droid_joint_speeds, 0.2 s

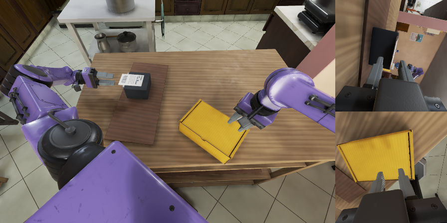R joints 101 22 83 98 -51 -91 103, 456 28 992, 0 17 -99, -2 -98 -17, 32. L joints 70 90 53 51 68 -117 -3, 355 616 906, 66 -74 -14, 10 -10 99, 36. Torso joints 749. Base. Head 40 56. Camera 105 46 1453, 43 35 -83, 64 -77 0

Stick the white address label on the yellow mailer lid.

[0.00, 0.00, 0.00, -0.01, 0.00, 0.00, 0.00, 0.66, 0.17, 0.12, 0.15, 0.43, -0.52, 0.57, -0.22, 0.79, 0.000, 0.000, 0.000, 0.00, 0.00, 0.00]
